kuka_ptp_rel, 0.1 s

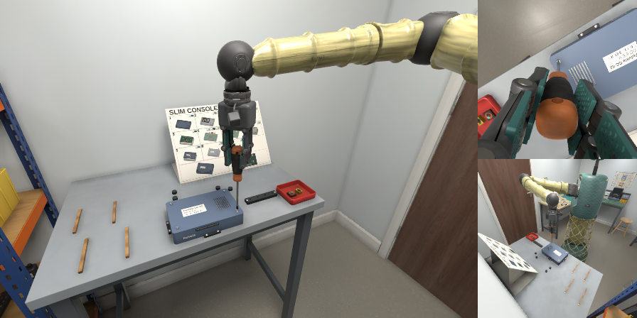R joints 111 59 69 115 98 84 -54, 661 -294 219, -1 -1 -100, 95 30 -1, 30. Torso joints 666. Base. Camera 329 110 472, 57 -70 -44, -77 -63 1

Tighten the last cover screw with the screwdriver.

PTP_REL {A1 -0.12, A2 0.24, A3 0.39, A4 0.14, A5 0.16, A6 0.25, A7 11.38}
GRIP(21.6)
SET_torso({t1 -1.7})
